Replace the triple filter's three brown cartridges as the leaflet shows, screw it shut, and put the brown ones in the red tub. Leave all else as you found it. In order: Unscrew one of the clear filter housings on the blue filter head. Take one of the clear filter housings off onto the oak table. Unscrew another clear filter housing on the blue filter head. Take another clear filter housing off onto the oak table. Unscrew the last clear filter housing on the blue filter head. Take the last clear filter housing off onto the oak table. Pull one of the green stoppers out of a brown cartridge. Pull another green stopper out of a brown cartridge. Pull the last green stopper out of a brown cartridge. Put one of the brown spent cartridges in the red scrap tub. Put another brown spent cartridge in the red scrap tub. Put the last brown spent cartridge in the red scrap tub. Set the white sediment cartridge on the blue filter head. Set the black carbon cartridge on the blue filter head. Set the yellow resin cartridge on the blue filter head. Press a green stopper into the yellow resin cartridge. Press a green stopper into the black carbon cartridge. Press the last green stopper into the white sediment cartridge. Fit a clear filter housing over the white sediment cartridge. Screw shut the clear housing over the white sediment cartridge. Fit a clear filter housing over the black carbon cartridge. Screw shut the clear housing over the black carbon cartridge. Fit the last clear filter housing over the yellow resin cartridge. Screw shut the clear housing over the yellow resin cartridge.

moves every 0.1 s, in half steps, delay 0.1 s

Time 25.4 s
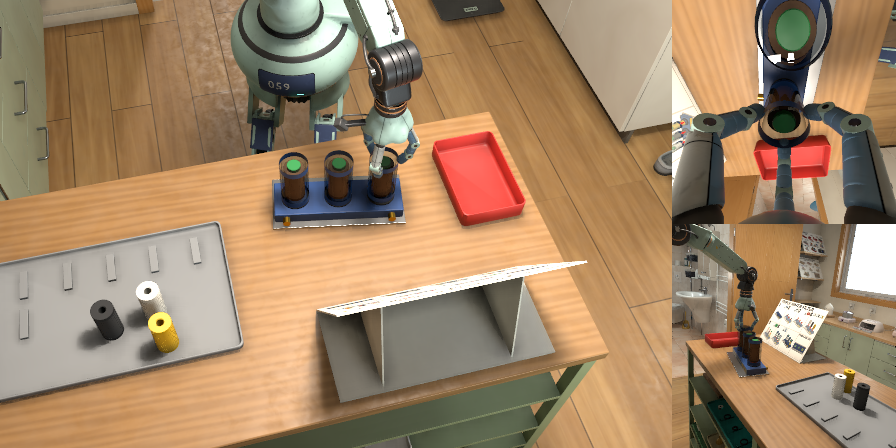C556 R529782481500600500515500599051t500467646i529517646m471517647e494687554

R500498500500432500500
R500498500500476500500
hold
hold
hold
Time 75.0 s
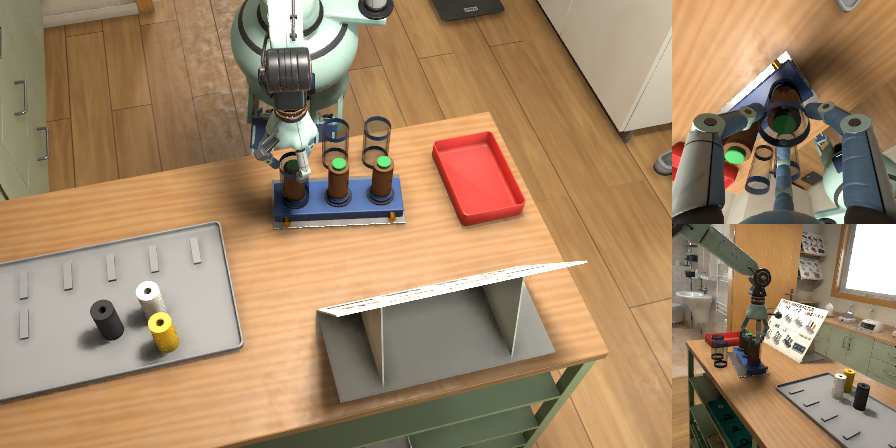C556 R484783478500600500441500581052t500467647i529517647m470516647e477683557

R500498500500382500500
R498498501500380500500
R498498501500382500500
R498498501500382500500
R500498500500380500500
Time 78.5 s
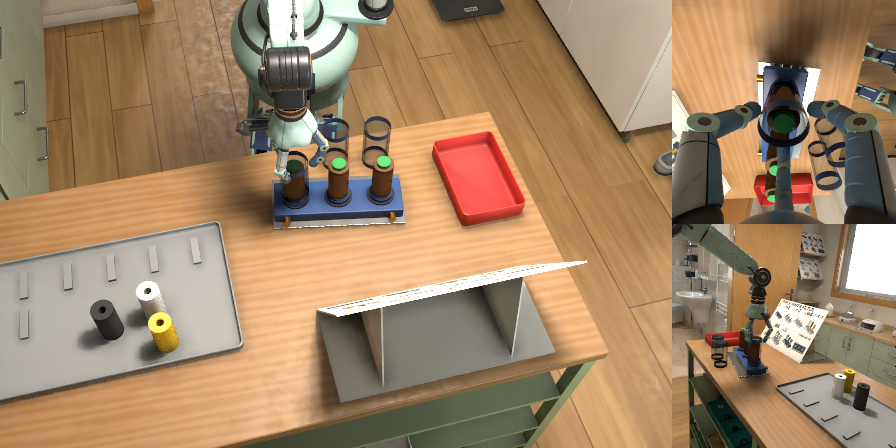C556 R484782478500600500552500585063t500461646i535520647m465519647e477683557

R500500500497620499500
R500500500500620500500
R500500500500618500500
R500502500500618500500
R500500500500618500500
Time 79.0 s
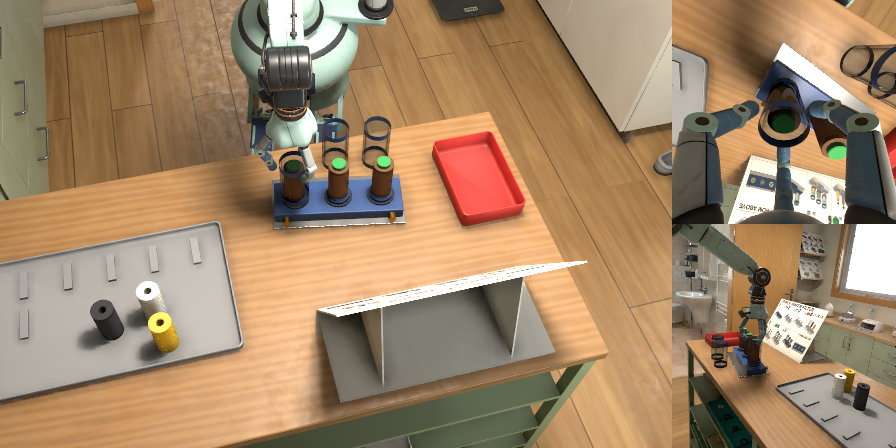C556 R484783478500600499599500489064t500460646i535520647m465519647e477683557

R500500500499618498500
R500500500499620498500
R500500500500618500500
R500500500500618500500
R500500500499620498500
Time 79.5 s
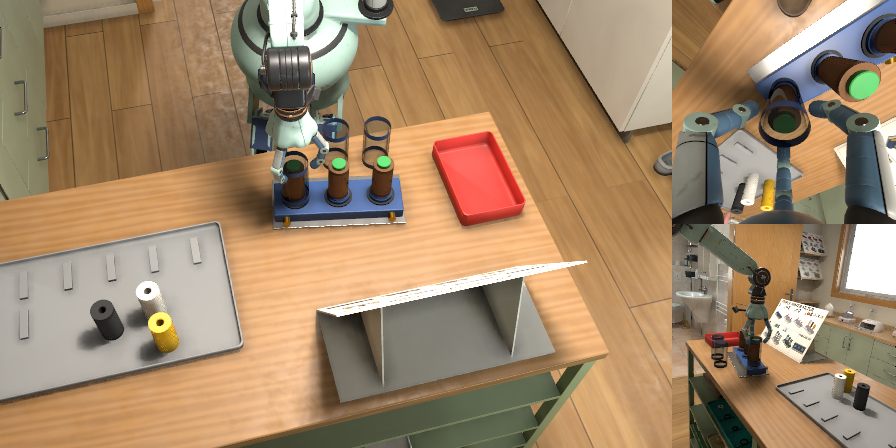C556 R484783478500600500534500406064t500460646i535520647m465519647e477683557

R500500500499618498500
R500500500500618500500
R500500500500620500500
R500500500499618498500
R500500500499620498500
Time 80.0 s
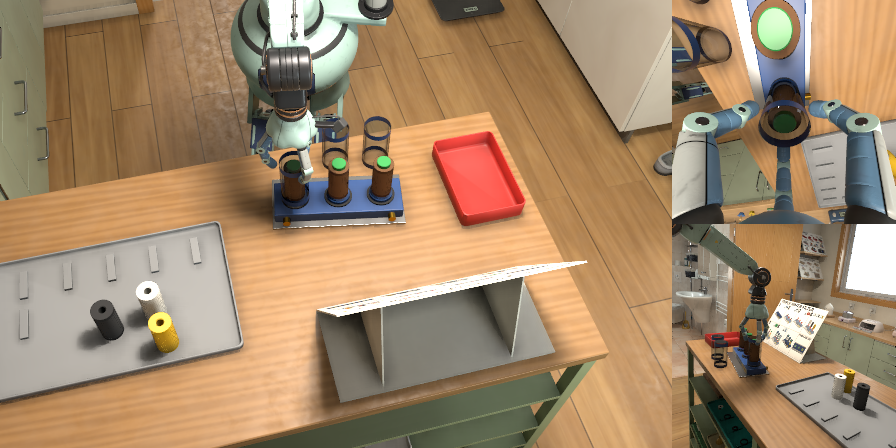C556 R484783478500600500431500428064t500460646i535520647m465519647e477683557

R500500500500620500500
R500500500500618500500
R500500500500618500500
R500500500500620500500
R500500500498620501500
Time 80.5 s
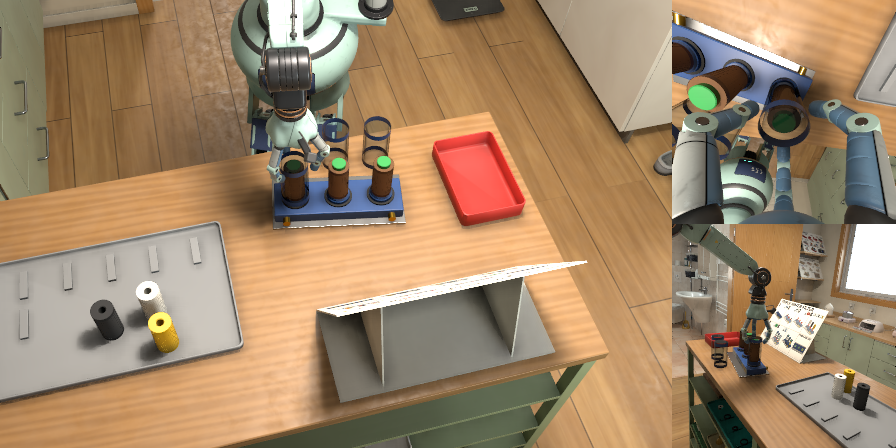C556 R484783478500600500405500531064t500460646i535520647m465519647e477683557

R500500500498618501500
R500498500499618498500
R500500500499610498500
R500500500500570500500
hold
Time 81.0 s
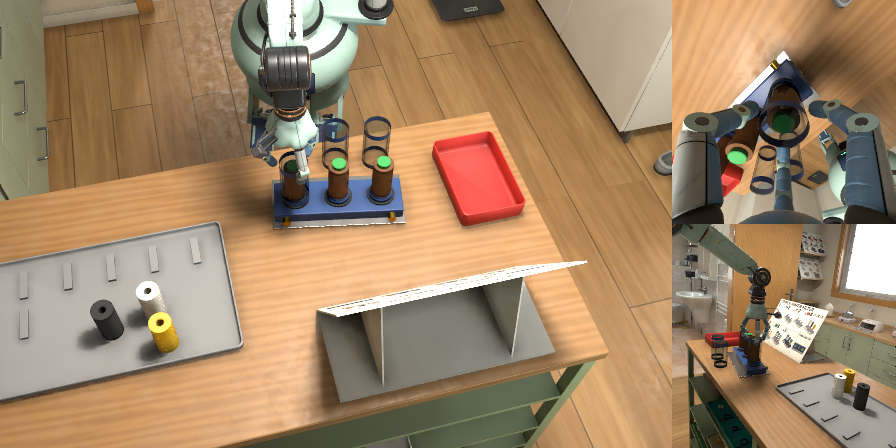C556 R484783478500600500471500596064t500460646i535520647m465519647e477683557

R500500500500504500500
R500500500
hold
Rt500506500i495497500m505498500
R500500500500498500500t500512500i490494500m511495500
R500500500500494500500t500512500i490494500m511494500
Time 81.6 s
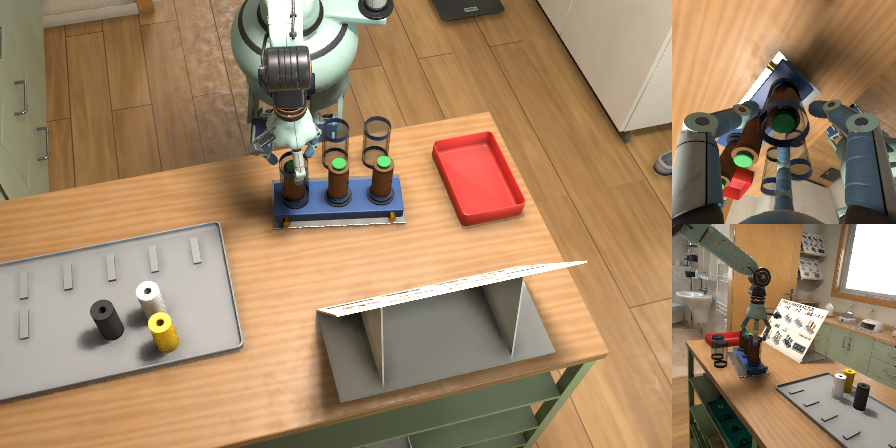C556 R484783478500600500473500596060t500462647i533519647m467519647e477683557

R500500500500486500500t500502500i489494500m507496500
R500500500501474502500t500509497i489493496m511493496
R500502500501438502500t500519493i478486489m523487489
R502502499500400500500t500528488i470481482m533483482
R500500500500384500500
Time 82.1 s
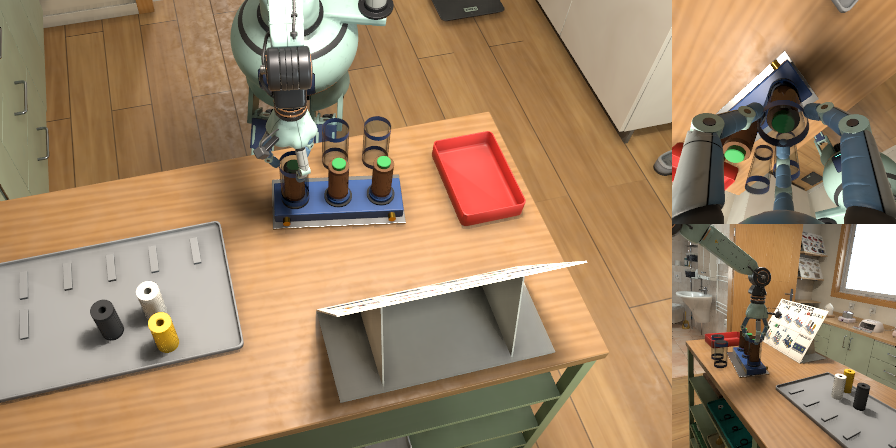C556 R484783478500600500441500581052t500466647i528517647m470516647e477683557

R500500500500380500500t500526489
R501498502500380500500
R500498500501380502500t500525490m531482484
R500498500501380502500
R500498500502380499500
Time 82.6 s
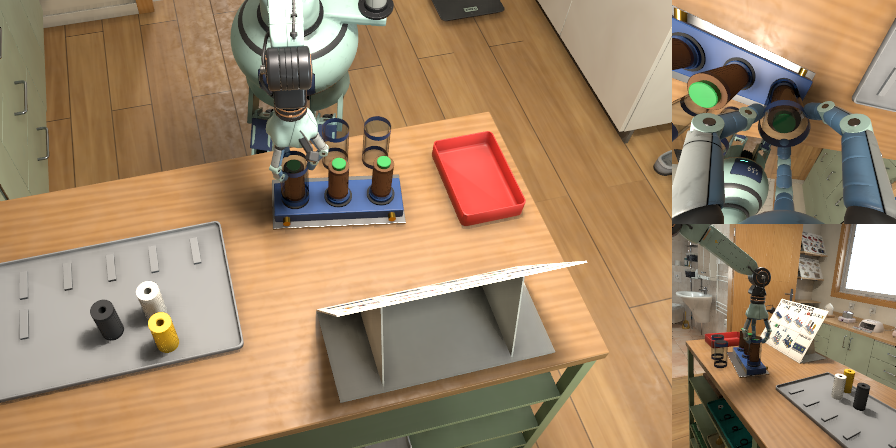C556 R484783478499600500401499483051t500467646i529517647m471517647e477683557

R500498500502380499500
R500498500500380500500
R501498502500382500500
R501498502501382502500
R500498500501382502500
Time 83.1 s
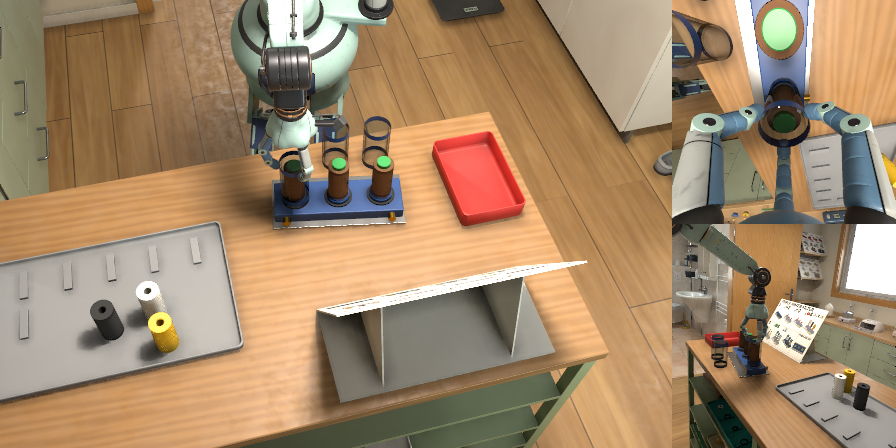C556 R484782478500600500472500404051t500467646i529517647m471517647e477683557

R500498500500380500500
R500498500500380500500
R500498500501382502500
R501498502501380502500
R501498502500382500500
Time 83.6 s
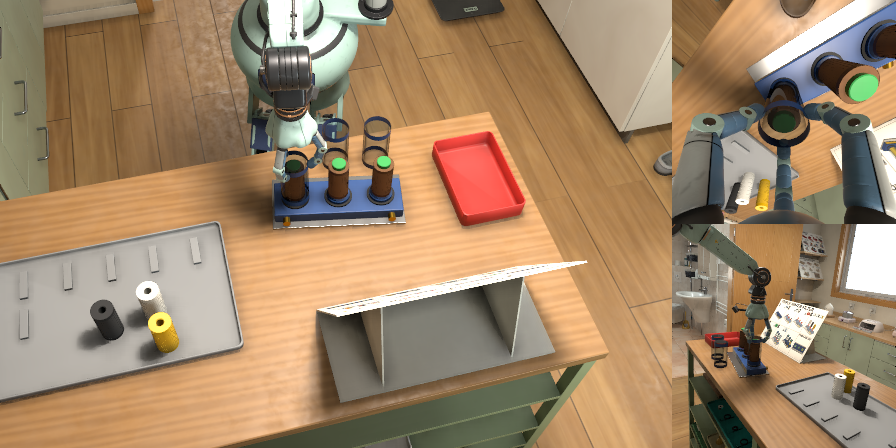C556 R484782478500600500574500433051t500467646i529517647m471517647e477683557

R500498500500382500500
R500498500501382502500
R500498500501378502500
R500498500500378500500
R501498502500382500500
